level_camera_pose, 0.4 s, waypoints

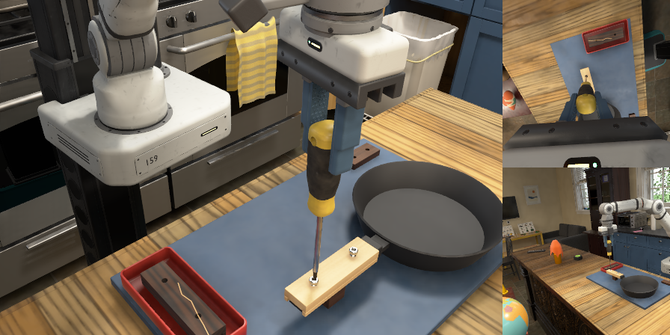R 71 258 392, 0 100 -1, -51 1 86, 31. Camera 508, 0 58 81, 100 0 0
R518564348500600499449501586031

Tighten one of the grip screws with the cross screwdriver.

R518564347500600499400500505022
